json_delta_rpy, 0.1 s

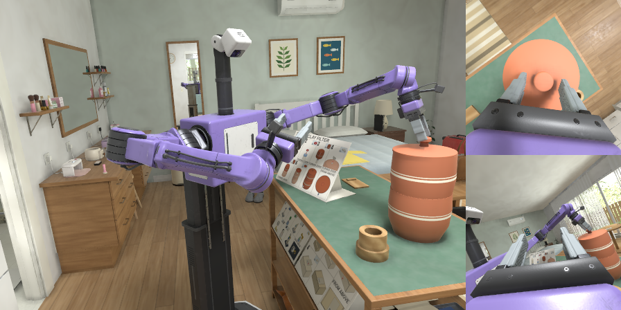R 475 -181 465, -2 92 40, 96 14 -25, 66. L 681 306 364, 37 3 -93, 7 -100 0, 66. Base. Camera 913 -901 601, -66 71 -25, 74 67 -6

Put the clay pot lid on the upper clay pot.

{"left": {"position": {"x": -9.7, "y": -0.8, "z": 12.7}}}
